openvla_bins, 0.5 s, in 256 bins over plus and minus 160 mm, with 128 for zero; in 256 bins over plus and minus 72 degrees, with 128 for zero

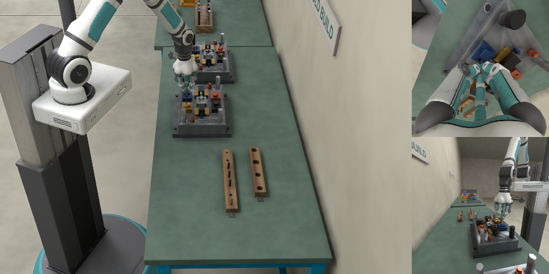R -82 -216 2088, 4 76 65, 97 12 -20, 1, tips 0 -9 147, 8 -3 147, 4 7 149, -5 7 147, -8 -3 147. Base. Camera 2164, 1 -77 -64

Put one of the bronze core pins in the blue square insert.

127 133 133 128 128 128 39 128 128 128 128 128 128 128 128 128 127 129 129 128 128 128 128 128 128
